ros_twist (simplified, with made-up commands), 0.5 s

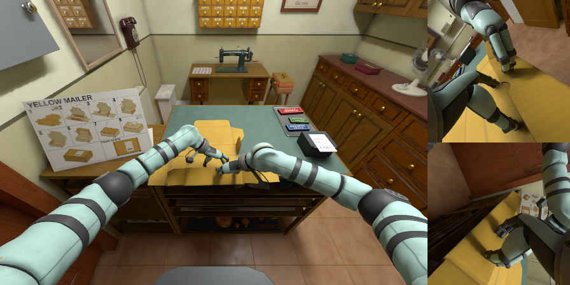R 476 -59 39, 44 1 -90, -6 100 -1, 40, tips 13 13 104, 18 65 105, 3 65 104. L 530 -9 13, 1 -2 -100, -4 100 -2, 81, tips 12 7 103, 18 -88 105, 5 -89 105. Base. Head 0 40. Camera 102 1 567, 72 0 -69, 0 -100 0

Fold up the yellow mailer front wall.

right_twist: {linear: {x: -0.063, y: -0.004, z: 0.070}, angular: {x: 0.22, y: 0.00, z: -0.09}}
right_gripper: {position: 0.041}
right_thumb: {thumb_x: 0.000, thumb_y: 0.000, thumb_z: 0.000}
right_index: {index_x: 0.000, index_y: 0.000, index_z: 0.000}
right_middle: {middle_x: 0.000, middle_y: 0.002, middle_z: 0.002}
left_twist: {linear: {x: 0.005, y: -0.001, z: -0.003}, angular: {x: 0.00, y: 0.00, z: 0.00}}
left_gripper: {position: 0.080}
left_thumb: {thumb_x: 0.003, thumb_y: 0.000, thumb_z: 0.000}
left_index: {index_x: 0.000, index_y: 0.000, index_z: 0.000}
left_middle: {middle_x: -0.002, middle_y: 0.000, middle_z: 0.001}
cmd_vel: {linear: {x: 0.001, y: 0.000}, angular: {z: 0.000}}
head: {pan: 0.00, tilt: 0.00}
